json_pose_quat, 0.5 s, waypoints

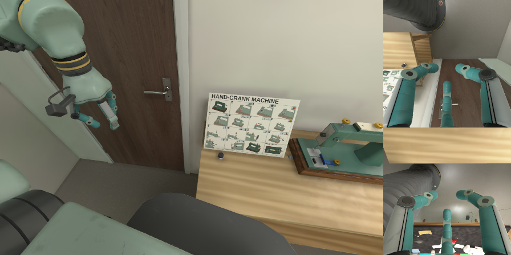R 303 -346 399, 0 0 -100, -33 -94 0, 43, tips 0 -30 147, 26 14 147, -26 15 147. L 304 347 399, -1 0 -100, -65 76 1, 39, tips 0 28 146, 24 -14 146, -24 -14 146. Base. Head 19 48. Camera 99 29 700, 63 22 -74, 32 -95 0
{"right": {"position": [0.303, -0.346, 0.399], "rotation": [0.000, -0.986, 0.166, 0.003], "gripper": 0.043, "thumb": [0.000, -0.030, 0.147], "index": [0.026, 0.014, 0.147], "middle": [-0.026, 0.015, 0.147]}, "left": {"position": [0.304, 0.347, 0.399], "rotation": [0.002, 0.346, -0.938, -0.003], "gripper": 0.039, "thumb": [0.000, 0.028, 0.146], "index": [0.024, -0.014, 0.146], "middle": [-0.024, -0.014, 0.146]}, "base": [0.000, 0.000, 0.000], "head": [0.330, 0.833]}

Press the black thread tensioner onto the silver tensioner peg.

{"right": {"position": [0.303, -0.348, 0.398], "rotation": [0.001, -0.986, 0.166, 0.002], "gripper": 0.044}, "left": {"position": [0.304, 0.346, 0.399], "rotation": [0.001, 0.346, -0.938, -0.004], "thumb": [0.000, 0.028, 0.147]}, "head": [0.325, 0.832]}
